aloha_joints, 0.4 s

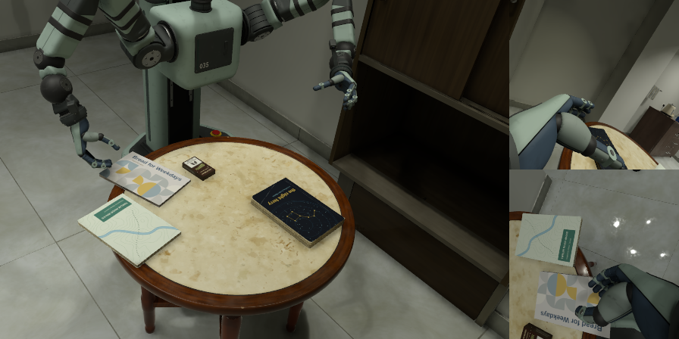R joints 161 26 -77 124 -50 -27 60, 306 -442 620, 57 71 -42, 2 -52 -85, 35, tips 13 15 104, 18 63 105, 4 63 105, -10 64 102. L joints 139 40 12 116 -44 10 9, 535 89 757, 10 -99 -13, -99 -9 -7, 81, tips 13 10 103, 18 -89 104, 3 -89 105, -11 -90 102. Torso joints 339. Camera 1216 -830 1340, -57 56 -61, 64 76 10
[2.422, 0.690, 0.212, 2.033, -0.770, 0.178, 0.162, 1.00, 0.013, 0.010, 0.103, 0.018, -0.089, 0.104, 0.003, -0.089, 0.105, -0.011, -0.090, 0.102, 2.802, 0.456, -1.343, 2.165, -0.879, -0.463, 1.052, 0.44, 0.013, 0.015, 0.104, 0.018, 0.063, 0.105, 0.004, 0.063, 0.105, -0.010, 0.064, 0.102, 0.339]

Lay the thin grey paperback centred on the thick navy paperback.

[2.422, 0.690, 0.212, 2.033, -0.770, 0.178, 0.162, 1.00, 0.013, 0.010, 0.103, 0.018, -0.089, 0.104, 0.003, -0.089, 0.105, -0.011, -0.090, 0.102, 2.751, 0.843, -1.554, 1.913, -1.236, -0.630, 1.335, 0.43, 0.013, 0.016, 0.104, 0.018, 0.063, 0.105, 0.004, 0.063, 0.105, -0.010, 0.064, 0.102, 0.340]
